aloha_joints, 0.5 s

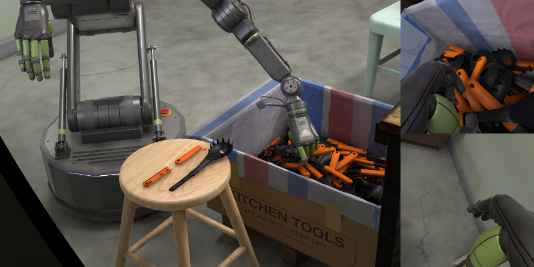R joints 107 26 -102 98 -112 73 -102, 545 -57 769, 0 -1 -100, 100 0 0, 96, tips 15 -12 123, 21 106 124, 4 106 125, -13 107 122, -28 104 102. L joints 11 40 -8 28 101 -27 -70, 371 584 293, 0 1 -100, -99 -14 0, 20, tips 17 -22 106, 17 -72 107, 6 -43 71, -10 -40 62, -22 -39 56. Torso joints 155. Camera 1905 240 1379, -85 3 -53, 8 99 -7
[0.197, 0.699, -0.136, 0.485, 1.768, -0.470, -1.226, 0.21, 0.017, -0.022, 0.106, 0.017, -0.072, 0.107, 0.006, -0.043, 0.071, -0.010, -0.040, 0.062, -0.022, -0.039, 0.056, 1.862, 0.452, -1.783, 1.718, -1.954, 1.275, -1.786, 1.00, 0.015, -0.012, 0.123, 0.021, 0.106, 0.124, 0.004, 0.106, 0.125, -0.013, 0.107, 0.122, -0.028, 0.104, 0.102, 0.155]

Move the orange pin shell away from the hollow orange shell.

[0.144, 0.736, -0.171, 0.586, 1.734, -0.450, -1.105, 0.21, 0.017, -0.022, 0.106, 0.017, -0.072, 0.107, 0.006, -0.043, 0.074, -0.010, -0.041, 0.066, -0.021, -0.039, 0.059, 1.862, 0.452, -1.783, 1.718, -1.954, 1.275, -1.786, 1.00, 0.015, -0.012, 0.123, 0.021, 0.106, 0.124, 0.004, 0.106, 0.125, -0.013, 0.107, 0.122, -0.028, 0.104, 0.102, 0.155]
